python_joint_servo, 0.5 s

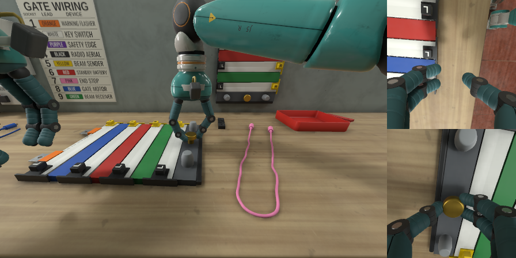R joints 82 20 -51 72 -114 102 142, 517 4 903, 0 0 -100, -15 99 0, 20, tips 0 -18 146, 12 19 146, -12 19 147. L joints 91 81 -75 129 -83 81 -113, 360 233 964, 0 0 -100, -100 2 0, 29, tips 0 24 145, 12 -22 146, -12 -23 146. Torso joints 471. Base. Head 0 24. Camera 200 0 1056, 91 0 -41, 0 -100 0
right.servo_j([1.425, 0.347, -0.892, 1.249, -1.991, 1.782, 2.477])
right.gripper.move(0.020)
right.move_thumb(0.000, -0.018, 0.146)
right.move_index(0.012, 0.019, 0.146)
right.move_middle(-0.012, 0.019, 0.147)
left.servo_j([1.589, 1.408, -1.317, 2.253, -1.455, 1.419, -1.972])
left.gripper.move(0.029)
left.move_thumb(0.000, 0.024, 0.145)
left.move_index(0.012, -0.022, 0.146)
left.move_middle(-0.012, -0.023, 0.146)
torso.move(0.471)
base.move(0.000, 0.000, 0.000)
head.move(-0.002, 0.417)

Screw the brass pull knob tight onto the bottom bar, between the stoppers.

right.servo_j([1.409, 0.328, -0.858, 1.243, -2.027, 1.810, 2.856])
right.gripper.move(0.025)
right.move_thumb(0.000, -0.022, 0.146)
right.move_index(0.012, 0.022, 0.146)
right.move_middle(-0.012, 0.022, 0.147)
left.move_thumb(0.000, 0.023, 0.145)
left.move_index(0.012, -0.021, 0.146)
head.move(-0.005, 0.417)
